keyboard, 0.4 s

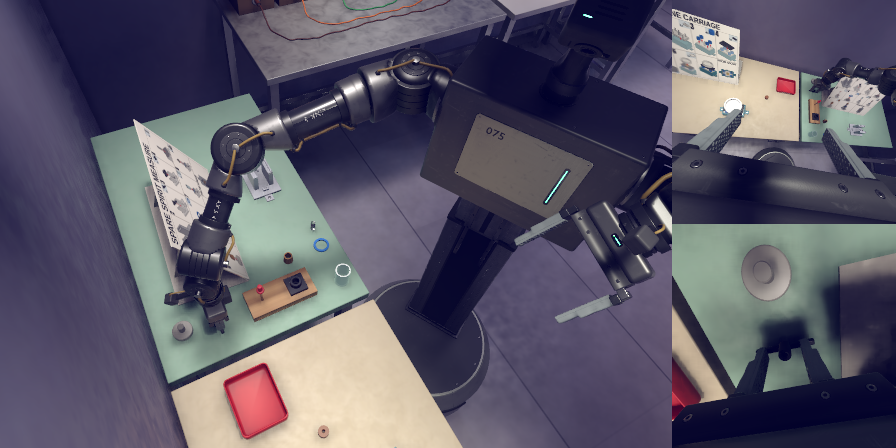R -233 1138 491, 0 100 0, -43 0 90, 43. L 332 584 325, -67 73 -12, -33 -16 93, 110. Base. Camera 1162, 5 82 57, 100 -6 0

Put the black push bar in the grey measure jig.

R> x43
